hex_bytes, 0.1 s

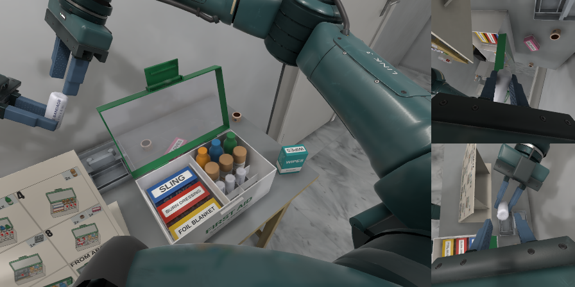R -272 197 340, -54 80 -25, -67 -23 70, 43. L -324 270 316, 79 60 9, -23 16 96, 24. Base. Head -22 47. Camera 554, 0 73 68, 100 0 0

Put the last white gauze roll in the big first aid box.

8068018788037F18009B1800800800800800800D21800800800800800
